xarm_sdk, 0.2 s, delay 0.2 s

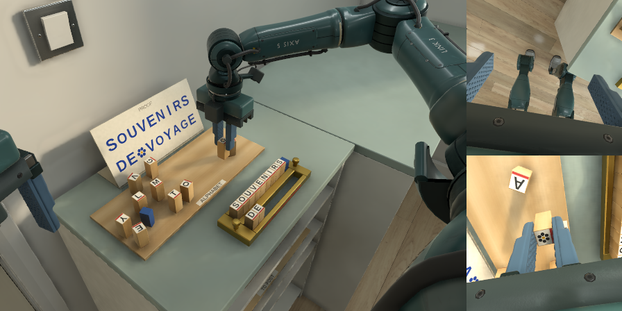R 458 -374 87, -1 0 -100, -97 22 1, 19. L 471 94 283, 0 0 -100, 0 -100 0, 110. Base. Camera 226 162 558, 27 -70 -66, -92 -39 3
right.set_servo_cartesian([457.7, -374.2, 87.0, 179.4, 0.0, -103.0])
right.set_gripper_position(148)
left.set_servo_cartesian([471.2, 94.2, 283.5, 180.0, 0.0, 0.0])
left.set_gripper_position(850)
base.move(0.0, 0.0, 0.0)

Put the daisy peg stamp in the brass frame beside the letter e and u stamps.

right.set_servo_cartesian([418.7, -347.2, 108.2, 179.4, 0.0, -103.5])
right.set_gripper_position(117)
